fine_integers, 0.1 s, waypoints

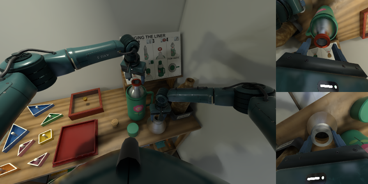R 457 -152 93, 0 -1 -100, -1 100 -1, 63. L 562 -23 323, 22 -12 -97, 45 89 -1, 71. Base. Camera 111 -5 679, 71 -4 -71, -6 -100 0
45660,-15208,9331,149,-31371,110,6346,56223,-2274,32316,6620,28166,-984,7073,0,0,0

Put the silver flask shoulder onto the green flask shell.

45857,-15133,18130,8581,-30126,86,4977,52813,2550,33165,5457,28886,-753,7073,21,40,-6
